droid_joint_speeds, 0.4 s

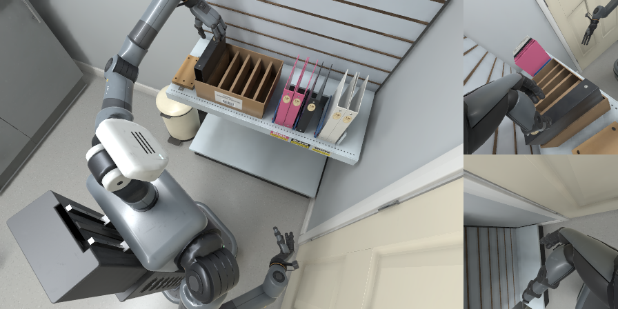R joints -41 13 9 96 -92 40 -140, 351 -281 608, 60 78 -17, 38 -47 -80, 96, tips 17 -13 122, 29 106 123, 6 107 125, -18 107 121. L joints 44 66 -4 80 98 -100 -52, 590 410 1009, 8 2 -100, -36 93 -1, 40, tips 17 -18 123, 26 -75 125, 6 -76 124, -15 -76 121. Torso joints 545. Base. Camera 89 -254 1752, 28 30 -91, 73 -68 0

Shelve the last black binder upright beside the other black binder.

[0.00, 0.00, 0.00, 0.00, 0.00, 0.00, 0.00, 0.00, 0.000, 0.000, 0.000, 0.000, 0.000, 0.000, 0.000, 0.000, 0.000, 0.000, 0.000, 0.000, -0.02, -0.01, 0.01, -0.01, 0.00, 0.00, -0.01, 0.58, 0.000, 0.000, 0.000, 0.000, 0.000, 0.000, 0.000, 0.000, 0.000, 0.000, 0.000, 0.000, 0.000, 0.000, 0.000, 0.000]
